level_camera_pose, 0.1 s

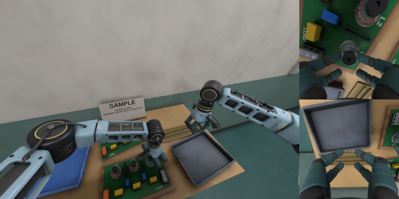R 230 414 324, 0 100 0, -96 0 -28, 24, tips 19 -20 131, 19 20 131, -19 20 131, -19 -21 131. L 19 551 248, 0 100 0, -64 0 77, 30, tips 19 23 109, 19 -23 109, -19 -23 109, -19 23 109. Base. Camera 590, 0 58 81, 100 0 0
R557604331500600500404500472024t500500500i500500500m500500500r500500500 L505638312500600500436500577030t500500500i500500500m500500500r500500500 B500500500

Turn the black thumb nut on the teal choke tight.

R557603331m500499500 L502638313500600500403500523031t500501500m500500499
